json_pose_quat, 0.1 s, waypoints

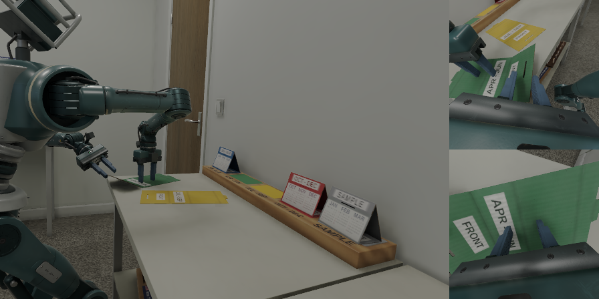R 445 -81 13, 0 0 -100, 100 -2 0, 50. L 303 -29 51, 20 -85 -49, -91 3 -42, 30. Base. Camera -370 -1051 340, 80 58 -15, 59 -80 7
{"right": {"position": [0.445, -0.081, 0.013], "rotation": [0.000, 0.713, 0.701, 0.001], "gripper": 0.050}, "left": {"position": [0.303, -0.029, 0.051], "rotation": [0.207, 0.524, -0.686, 0.461], "gripper": 0.030}, "base": [0.000, 0.000, 0.000]}

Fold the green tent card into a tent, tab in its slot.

{"right": {"position": [0.444, -0.082, 0.010], "rotation": [0.002, 0.715, 0.699, 0.003]}, "left": {"position": [0.353, -0.030, 0.071], "rotation": [0.213, 0.509, -0.697, 0.459]}}
